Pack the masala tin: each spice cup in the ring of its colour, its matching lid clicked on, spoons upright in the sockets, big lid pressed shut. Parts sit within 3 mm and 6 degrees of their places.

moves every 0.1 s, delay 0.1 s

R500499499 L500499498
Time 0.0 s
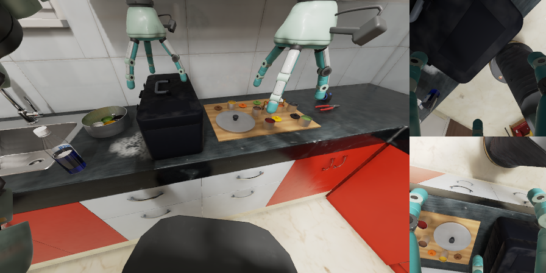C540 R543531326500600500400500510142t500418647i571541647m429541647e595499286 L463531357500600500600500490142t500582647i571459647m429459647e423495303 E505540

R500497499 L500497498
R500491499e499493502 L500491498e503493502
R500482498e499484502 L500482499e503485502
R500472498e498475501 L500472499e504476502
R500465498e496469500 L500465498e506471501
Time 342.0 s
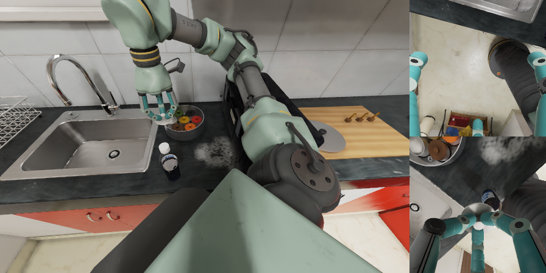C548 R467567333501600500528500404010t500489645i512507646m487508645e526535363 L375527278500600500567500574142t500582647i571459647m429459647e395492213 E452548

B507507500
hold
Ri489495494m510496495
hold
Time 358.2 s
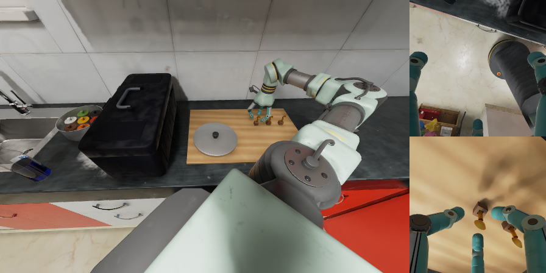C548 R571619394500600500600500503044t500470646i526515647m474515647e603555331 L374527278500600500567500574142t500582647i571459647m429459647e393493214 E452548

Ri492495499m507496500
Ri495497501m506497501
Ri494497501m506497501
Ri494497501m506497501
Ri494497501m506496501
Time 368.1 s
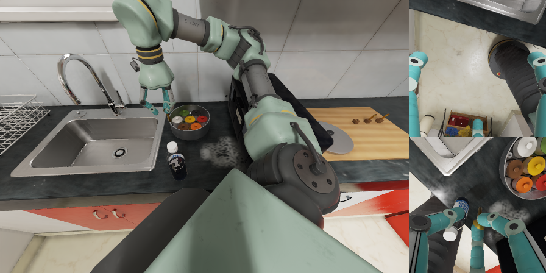C548 R465574346500600500590500543015t500470646i508504646m492504646e530537363 L375527278500600500567500574142t500582647i571459647m429459647e394492214 E452548

R492546546500494500500
R492540551501494500500
R491535555501494501500
R491532556501494501500
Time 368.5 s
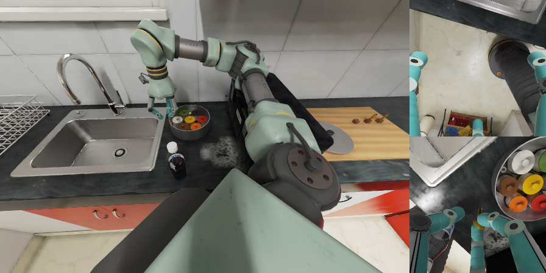C548 R463588360501600499588500548015t500470646i508504646m492504646e531543364 L375527278500600500567500574142t500582647i571459647m429459647e394492214 E452548

R491530554501494501500
R494528542
R496524528501497500500
R498517514
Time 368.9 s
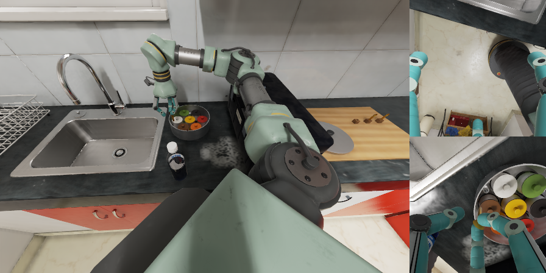C548 R460598376500600499585500553015t500470646i508504646m492504646e529547364 L375527278500600500567500574142t500582647i571459647m429459647e394492214 E452548

hold
hold
hold
hold
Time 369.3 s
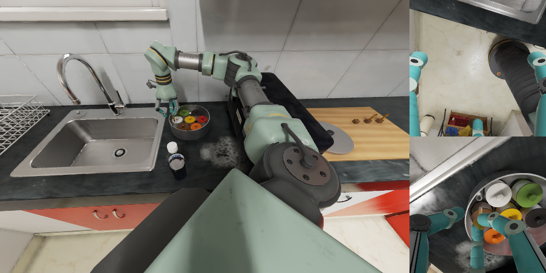C548 R460602379500600500584500554015t500470646i508504646m492504646e529548364 L375527278500600500567500574142t500582647i571459647m429459647e394492214 E452548

R499506498
R498514498
R498523498
R499527498e495520500
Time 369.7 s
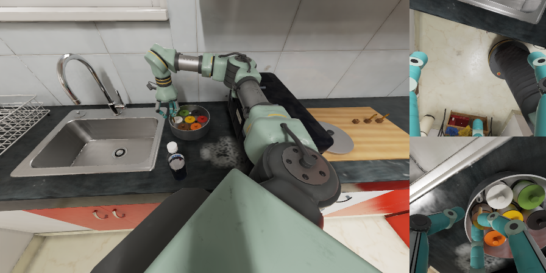C548 R459605379500600500584500554015t500470646i508504646m492504646e528550364 L375527278500600500567500574142t500582647i571459647m429459647e394492214 E452548

R500525498e496519500
R501520498e496516500
R500511499
R501505499
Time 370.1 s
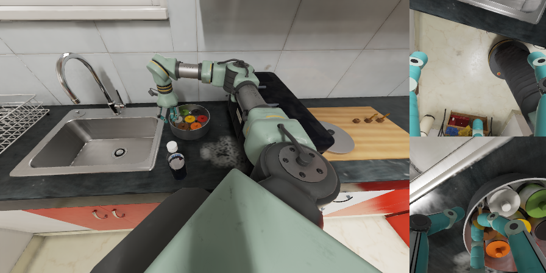C548 R459611379500600500584500554015t500470646i508504646m492504646e528554364 L375526278500600500567500574142t500582647i571459647m429459647e395492214 E452548

hold
hold
hold
R500501498
R500503499
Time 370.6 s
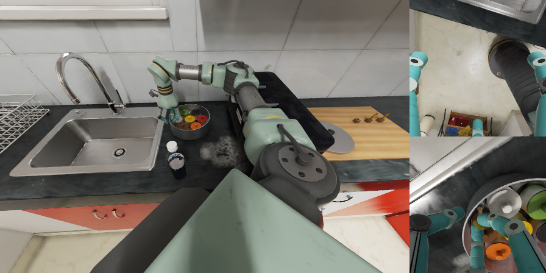C548 R459612379500600500584500554015t500470646i508504646m492504646e528555364 L375526278500600500567500574142t500582647i571459647m429459647e395492214 E452548

R500505499
R500506499
R501508499
R502510498
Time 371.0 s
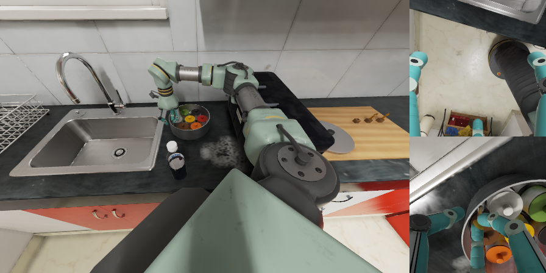C548 R459614379500600500584500554015t500470646i508504646m492504646e528556364 L375526278500600500567500574142t500582647i571459647m429459647e395492214 E452548

R503512499
R503511499
R502508499
hold
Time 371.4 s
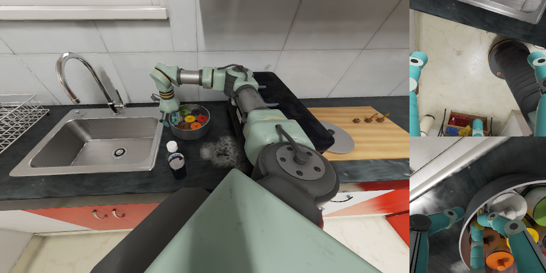C548 R460618379500600500584500554015t500470646i508504646m492504646e529558364 L375526278500600500567500574142t500582647i571459647m429459647e395492214 E452548

R501501498
hold
hold
hold
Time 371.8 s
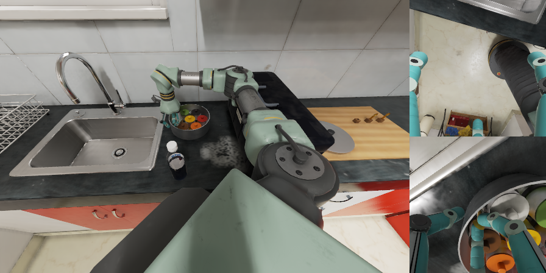C548 R460619379500600500584500554015t500470646i508504646m492504646e529558364 L375526278500600500567500574142t500582647i571459647m429459647e395492214 E452548

Ri506503500m494503500
hold
Ri506503500m494503500
Ri506504500m494504500
Ri503502500m497502500
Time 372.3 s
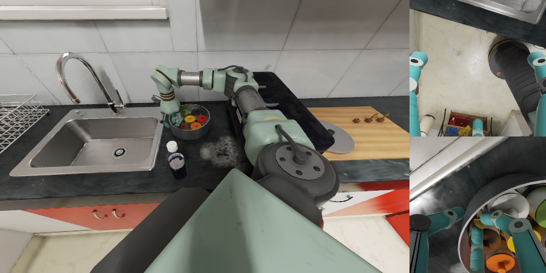C548 R460619379500600500584500554024t500470646i513507646m487507646e529558364 L375526278500600500567500574142t500582647i571459647m429459647e395492214 E452548

hold
Ri500500501m500500501
hold
Rm501500501
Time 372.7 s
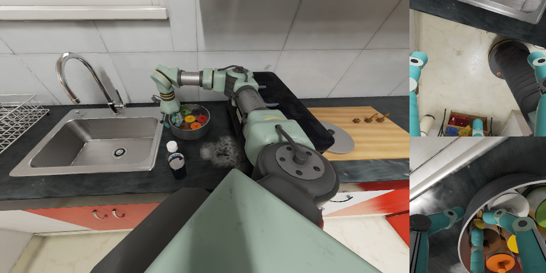C548 R460619379500600500584500554027t500470646i515508646m485508646e529558364 L375526278500600500567500574142t500582647i571459647m429459647e395492214 E452548

Ri499500500
Ri499501500m501501500
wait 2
R500485499i513507500m488506500 Le495498501
R501470497i515508499m488506500
R501453488500501500500i512506500
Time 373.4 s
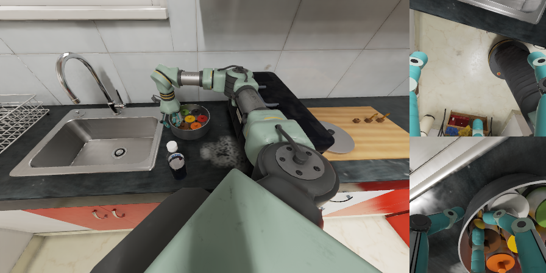C548 R460618379500600500584500554034t500470646i520512647m481511647e529557364 L375527278500600500567500574142t500582647i571459647m429459647e394492214 E452548

R503446475500502500500i504502500
R505445460500504500500
R506448449500505500500i499499500
R508452442500505500500
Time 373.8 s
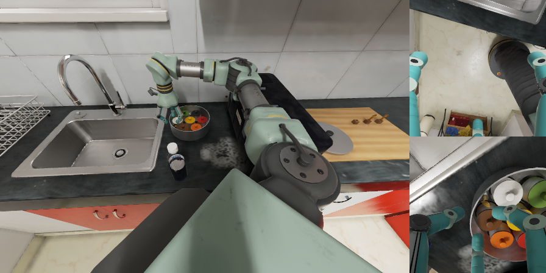C548 R461604372500600500585500552044t500470646i527515647m474515647e531550364 L375528278500600500567500574142t500582647i571459647m429459647e394493213 E452548

R508454439500505500500
R508453439500506499500
R507451440499506499500
R507449443499506499500
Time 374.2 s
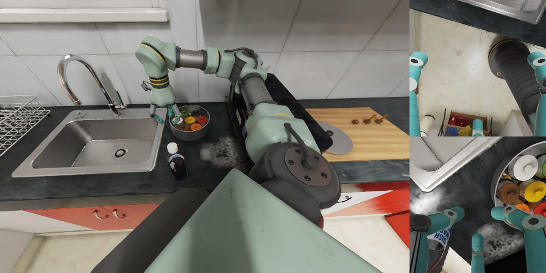C548 R463589354500600501588500547044t500470646i526515646m474515647e531543364 L375528278500600500567500574142t500582647i571459647m429459647e393493214 E452548

R506449447499505500500
R506455456500504500500
R505464465500504500500
R504476478
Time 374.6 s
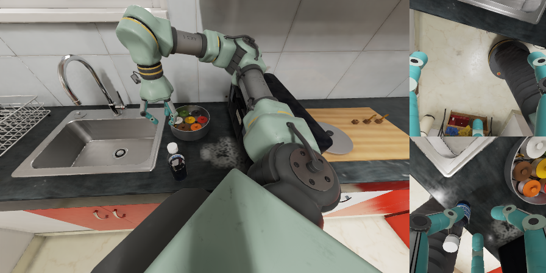C548 R464575338499600501591500542044t500470646i526515646m474515647e527535363 L375528278500600500567500574142t500582647i571459647m429459647e394493214 E452548

R502487488
hold
hold
hold
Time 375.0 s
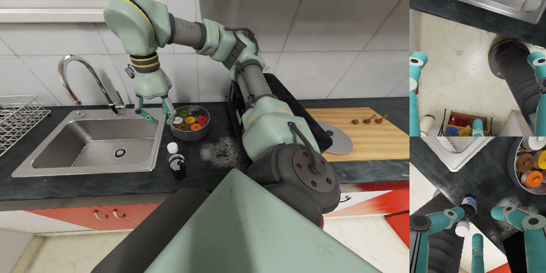C548 R465571334500600500592500540044t500470646i526515646m474515647e526533362 L375528278500600500567500574142t500582647i571459647m429459647e394493214 E452548

hold
hold
B497497500
B493493500
B487487500
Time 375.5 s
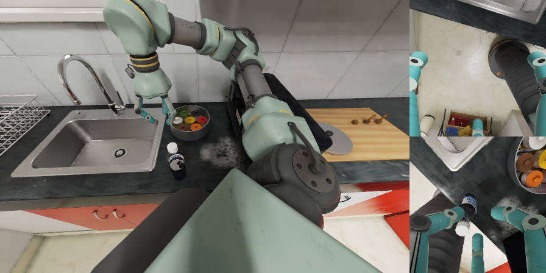C548 R465571334500600500592500540044t500470646i526515646m474515647e527533362 L375529278500600500567500574142t500582647i571459647m429459647e395493214 E452548

B481482500
B476476500
B472471500
B467467500
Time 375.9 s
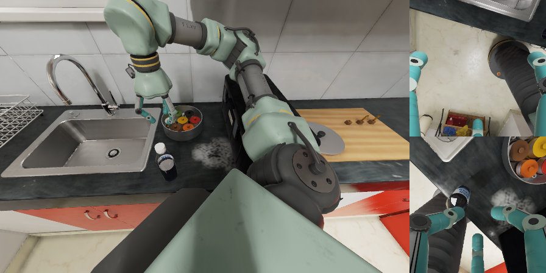C548 R466570334500600500592500540044t500470646i526515646m474515647e527533363 L375528278500600500567500574142t500582647i571459647m429459647e394492213 E452548

B463463500
B459459499
B456456499
B453453500
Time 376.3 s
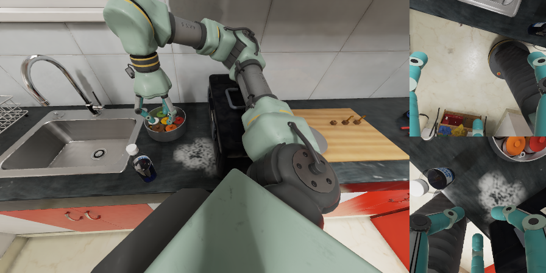C548 R465571334500600500592500540044t500470646i526515646m474515647e526533362 L375528278500600500567500574142t500582647i571459647m429459647e394493213 E452548

B451451500
B449449500
B448449500
B448448500
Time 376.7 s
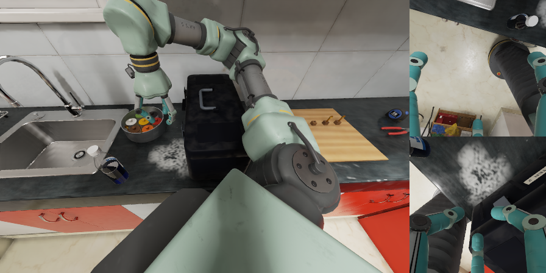C548 R465570334500600500592500540044t500470646i526515646m474515647e526533362 L375528278500600500567500574142t500582647i571459647m429459647e394493213 E452548

B448448499
B449449499
B450450500
B452452500
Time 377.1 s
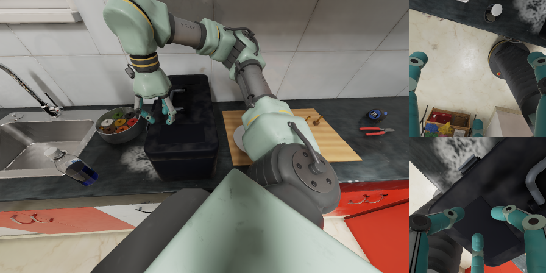C548 R465571334500600500592500540044t500470646i526515646m474515647e525533362 L375528278500600500567500574142t500582647i571459647m429459647e393493214 E452548

B455455500
B458458500
B461461500
B465465500
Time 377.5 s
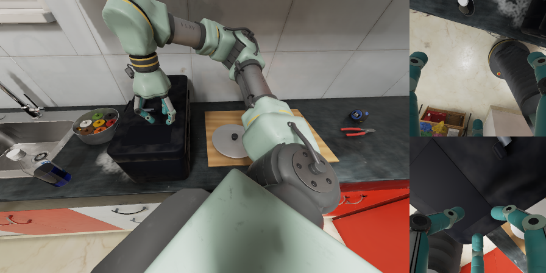C548 R465571334500600500592500540044t500470646i526515646m474515647e525533362 L374528278500600500567500574142t500582647i571459647m429459647e393493214 E452548

B469469500
B474474500
B479479499
B485485499
